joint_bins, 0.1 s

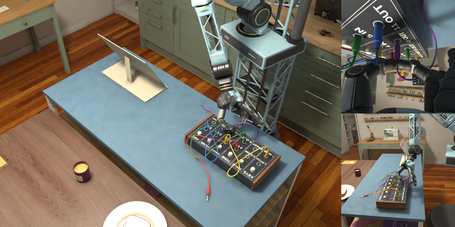R joints 2 45 36 137 -27 -27 -113, 480 407 114, 20 70 -69, -94 33 6, 1, tips 0 -16 158, 30 114 165, 0 8 159, -30 114 166. Torso joints 591. Base. Camera 1332 1197 1325, -38 -60 -70, -84 54 0

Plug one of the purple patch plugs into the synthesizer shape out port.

128 128 128 128 128 128 128 0 128 128 128 128 126 129 128 127 128 128 126 129 128 128 128 128
